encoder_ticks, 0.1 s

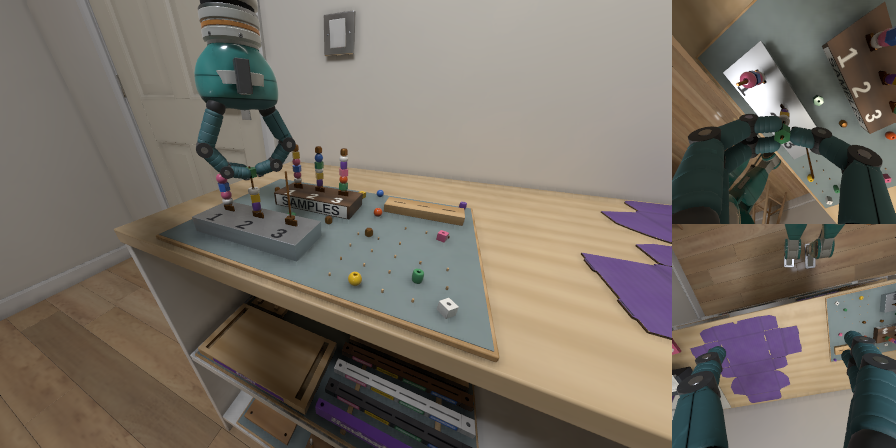R joints 134 73 -67 108 127 -110 -16, 371 -172 388, 0 0 -100, 0 100 0, 126, tips 0 -75 146, 12 74 147, -12 74 147. L joints 73 95 -54 128 -85 83 25, 369 323 97, -4 1 -100, 89 -46 -4, 7, tips 0 13 129, 12 -10 130, -12 -11 130. Torso joints 431. Base. Head 34 29. Camera 178 51 193, 73 49 -48, 56 -83 0
3570,2877,1290,3274,3498,801,1863,126,0,-75,146,12,74,147,-12,74,147,2875,3130,1431,3507,1086,2996,2338,7,0,13,129,12,-10,130,-12,-11,130,431,0,0,2048,2434,2376

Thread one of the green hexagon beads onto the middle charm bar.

3570,2877,1290,3274,3498,801,1863,126,0,-75,146,12,74,147,-12,74,147,2858,3122,1422,3504,1068,2979,2423,4,0,12,129,12,-9,130,-12,-10,130,431,0,0,2048,2434,2376
